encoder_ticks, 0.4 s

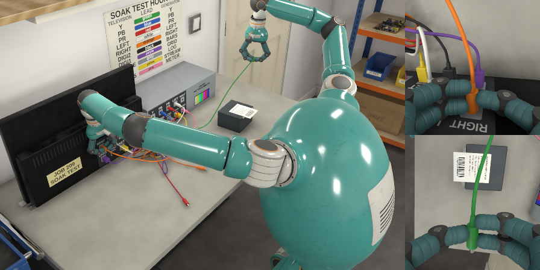R joints 118 88 -72 100 112 -105 28, 448 -329 1126, 1 0 -100, 97 23 1, 5, tips 0 -12 128, 12 10 130, -12 11 131. L joints 110 55 -100 50 122 -73 -80, 660 285 932, 9 -18 -98, 5 98 -17, 4, tips 0 11 129, 12 -9 130, -12 -11 131. Torso joints 441. Base. Camera -317 931 1785, 52 -63 -57, -77 -64 1
3386,3050,1224,3181,3321,850,2369,5,0,-12,128,12,10,130,-12,11,131,3296,2674,905,2619,3437,1221,1142,4,0,11,129,12,-9,130,-12,-11,131,441,0,0,2048

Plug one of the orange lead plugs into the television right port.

3380,3048,1220,3180,3320,854,2367,0,0,-1,122,12,0,125,-12,0,125,3301,2679,881,2635,3452,1242,1143,0,0,1,122,12,-1,125,-12,-1,125,443,0,0,2048
